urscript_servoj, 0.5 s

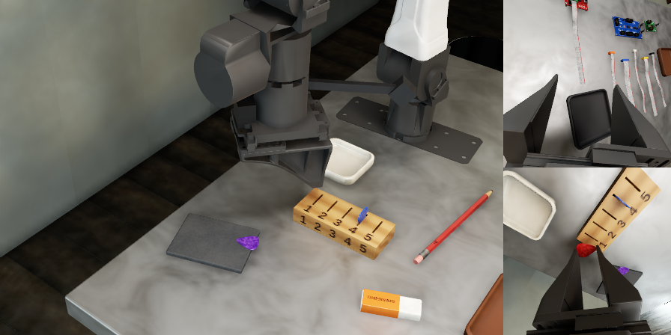R joints -14 1 118 62 90 33, 287 -330 762, -2 1 -100, 73 69 -1, 25. L joints -51 -7 135 57 41 109, 318 373 813, 55 -52 -65, -41 -85 33, 75. Camera 870 -51 1275, -66 -42 -62, -55 84 2
servoj([-0.2391, 0.0257, 2.0601, 1.0773, 1.5676, 0.5756]) # right
rq_move(170) # right
servoj([-0.8963, -0.1198, 2.3575, 0.9918, 0.7129, 1.8991]) # left
rq_move(0) # left

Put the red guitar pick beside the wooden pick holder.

servoj([-0.2432, 0.0139, 2.1080, 1.0413, 1.5636, 0.6016]) # right
rq_move(174) # right
